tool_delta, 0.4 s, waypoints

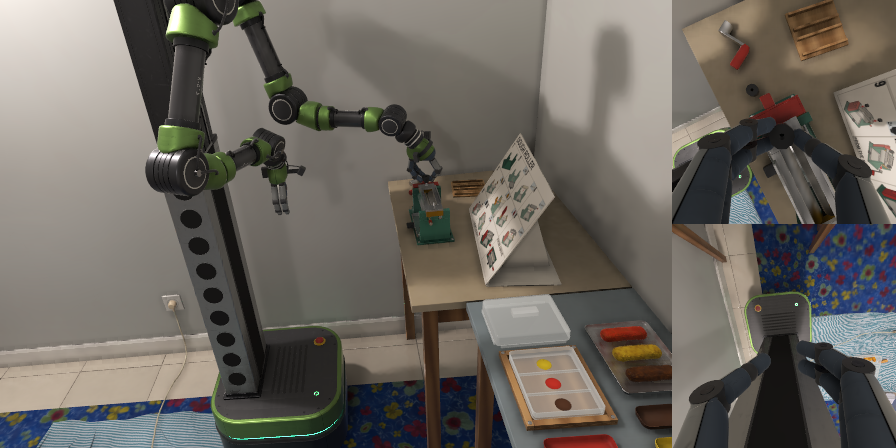R -245 697 1348, -1 100 -4, -2 -4 -100, 28, tips 0 -24 146, 12 22 147, -12 22 147. L 210 711 1475, 17 94 28, 85 0 -53, 17, tips 0 17 145, 12 -17 146, -12 -17 146. Base. Camera 1659, -6 50 86, 99 12 0

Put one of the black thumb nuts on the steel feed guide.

R501500500501501500501t500500500i500500500m500500500 L498500506499501500485t500491497i500509497m500508497 B500500500
